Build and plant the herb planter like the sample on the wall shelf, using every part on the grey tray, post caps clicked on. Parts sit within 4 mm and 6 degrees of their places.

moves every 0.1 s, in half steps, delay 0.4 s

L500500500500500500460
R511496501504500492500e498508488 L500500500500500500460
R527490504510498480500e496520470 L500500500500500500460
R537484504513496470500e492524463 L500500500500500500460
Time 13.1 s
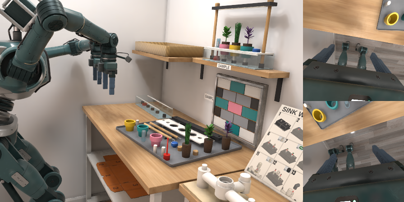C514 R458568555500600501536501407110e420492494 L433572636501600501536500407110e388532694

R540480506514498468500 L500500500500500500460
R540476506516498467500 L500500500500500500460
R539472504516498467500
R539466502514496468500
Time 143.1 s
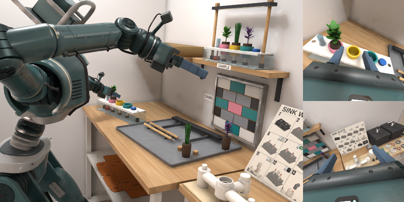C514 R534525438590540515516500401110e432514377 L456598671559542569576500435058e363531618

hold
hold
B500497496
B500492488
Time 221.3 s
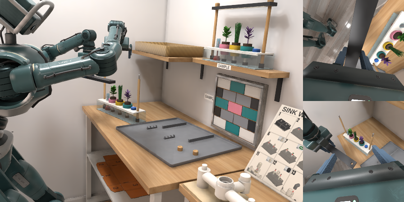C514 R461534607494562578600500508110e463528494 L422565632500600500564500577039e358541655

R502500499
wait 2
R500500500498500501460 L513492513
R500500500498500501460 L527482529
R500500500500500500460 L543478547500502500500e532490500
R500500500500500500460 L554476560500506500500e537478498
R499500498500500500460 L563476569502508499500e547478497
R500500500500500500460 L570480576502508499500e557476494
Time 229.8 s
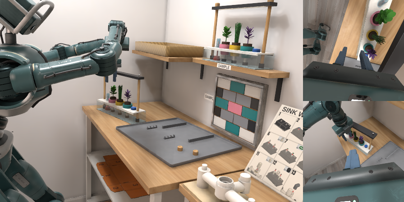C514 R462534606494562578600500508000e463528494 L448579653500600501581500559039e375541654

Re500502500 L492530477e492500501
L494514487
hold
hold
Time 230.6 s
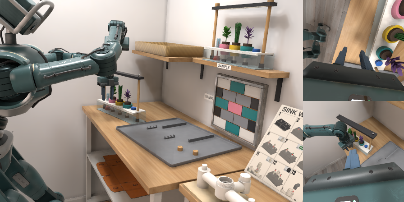C514 R462534606494562578600500508000e463528494 L446598645500600501582500557039e372544655

B502497483
L501500497 B503494470
B505492458
B506490447
B506489438
B506488431
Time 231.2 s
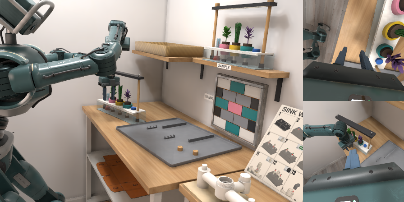C514 R464534604496562578600500506000e463528492 L449598643500600501583500555039e376544654

B507487426
B508486422
B508485421
B507486423
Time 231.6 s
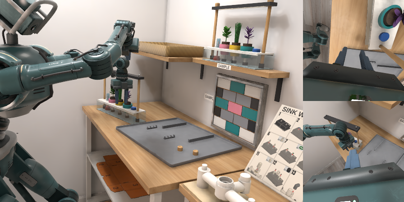C514 R479534585507562578600500490000e461528474 L470598626500600501591500542039e399544648

B507487428
B507488433
B506489441
B505491450
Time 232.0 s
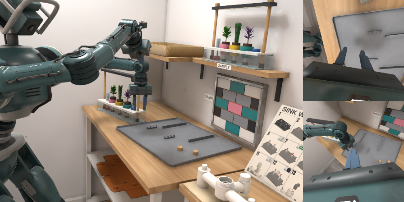C514 R495534552525562574595500468000e452528449 L496598594500600501598500521039e432544632

B504493461
L501500502498500501500 B503495472
B501497485
hold
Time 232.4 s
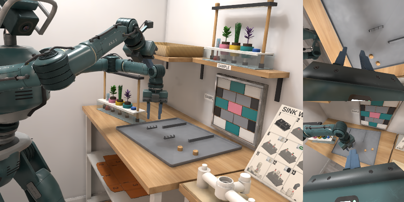C514 R503534521539562568587500450000e440528428 L512598561500600501600500500039e457544611

hold
hold
hold
hold
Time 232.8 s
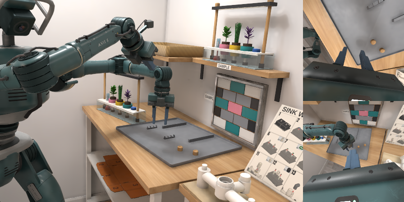C514 R505534506545562564582500442000e434528420 L517598546500600500600500491039e467544601

hold
L515506501
L532516502
L549528500
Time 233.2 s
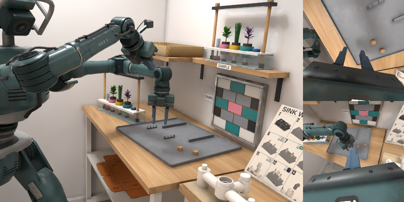C514 R504534507545562564582500442000e434528420 L517598547500600500600500492039e466544601

L559538501
L568546502500502500500
L573552503
L565550504
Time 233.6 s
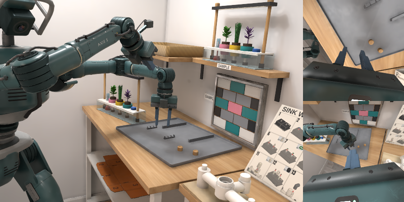C514 R504534507545562564582500442000e434528420 L522600547500600500600500492039e468544600

L551548502
L532540502
L515532501
L504518501
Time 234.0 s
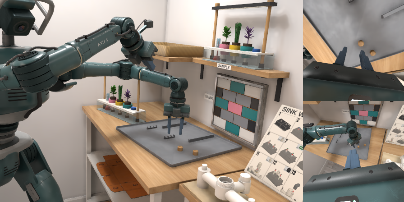C514 R504534507545562564582500442000e434528420 L536610548499600500600501491039e474547591

hold
hold
hold
hold
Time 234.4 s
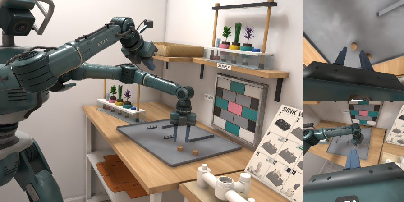C514 R504534507545562564582500442000e434528420 L542618548499600500600501491039e478551584

L501520502
L499540504
L499546503e502510493
L500536500
L500520500
hold
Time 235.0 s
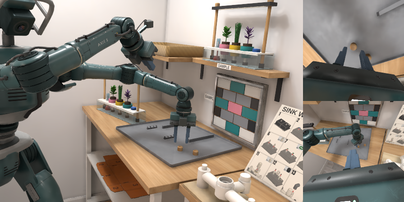C514 R504534507545562564582500442000e434528420 L542621548500600500600500491039e478553584

L500500500
L500500500500500500461
hold
hold
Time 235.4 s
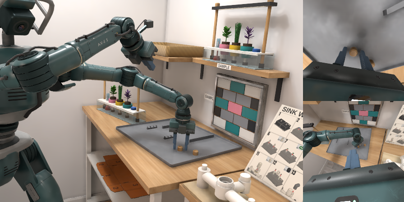C514 R504534507545562564582500442000e434528420 L542628548500600501600500491039e478554583

hold
hold
hold
hold
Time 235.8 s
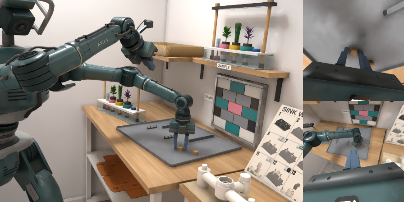C514 R504534507545562564582500442000e434528420 L542628549500600500600500491028e478554583

hold
L499482503
L496466508
L485462530500502500500
L474468553500504500500
L465470573500506500500
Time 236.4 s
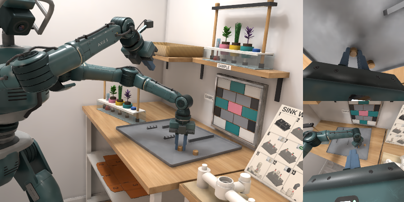C514 R504534507545562564582500442000e434528420 L542627549500600501600500491023e478554583

L460470581500506500500
L458468584500508500500
L460464581500508500500
L463470572501506502500
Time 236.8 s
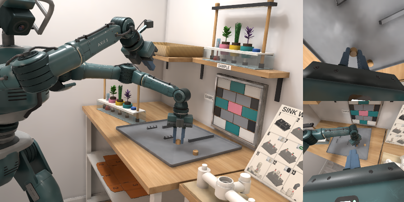C514 R504534507545562564582500442000e434528420 L539621555500600501599500489023e475551590

L470478561501504502500
L476486548
L484492533500502500500
L491496518
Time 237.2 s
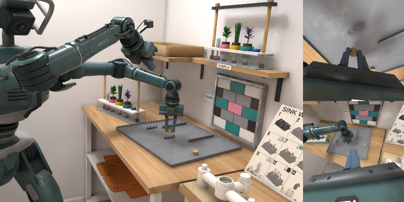C514 R504534507545562564582500442000e434528420 L530614572501600500599499484023e463548604

hold
hold
hold
R500496500 L502496499
